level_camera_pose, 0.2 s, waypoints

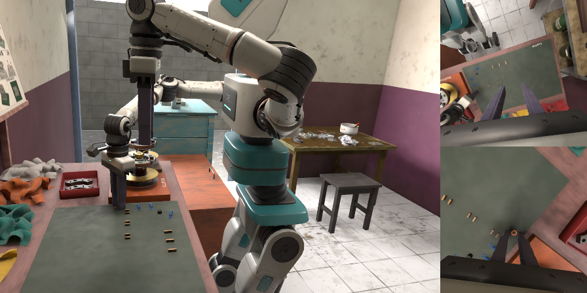R -291 497 953, 0 100 0, -70 0 71, 24. L -147 191 684, 0 100 0, 10 0 -99, 44. Base. Camera 1368, 2 29 96, 100 -7 0
R427624488500600500430500571024 L463548421500600500510500401044 B500500500

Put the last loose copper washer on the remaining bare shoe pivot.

R427625488500600500430500571000
